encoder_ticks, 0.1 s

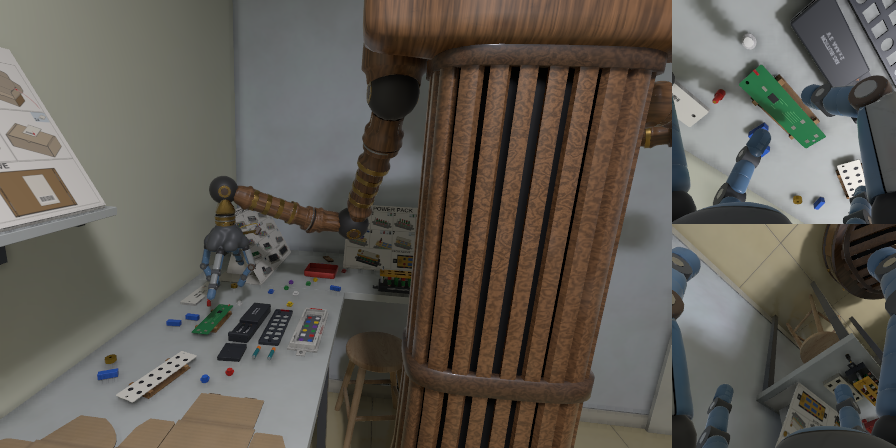R joints 82 88 -106 140 76 -81 -31, 428 -349 287, 0 0 -100, 0 100 0, 195, tips 0 -110 179, 109 0 179, 0 109 179, -109 0 179. L joints 12 32 90 114 -35 -111 -21, 160 697 117, 0 -2 -100, 6 -100 2, 53, tips 0 38 179, 141 0 162, 0 -35 179, -145 0 158. Torso joints 493. Base. Camera -856 294 553, 97 7 -23, 9 -100 4
2979,3052,840,3638,2916,1127,1699,195,0,-110,179,109,0,179,0,109,179,-109,0,179,2183,2409,3067,3341,1655,783,1807,53,0,38,179,141,0,162,0,-35,179,-145,0,158,493,0,0,2048

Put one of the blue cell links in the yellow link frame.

2977,3052,839,3638,2915,1127,1700,195,0,-110,179,109,0,179,0,109,179,-109,0,179,2285,2479,3051,3283,1599,845,1739,52,0,36,179,146,0,158,0,-36,179,-146,0,157,493,0,0,2048
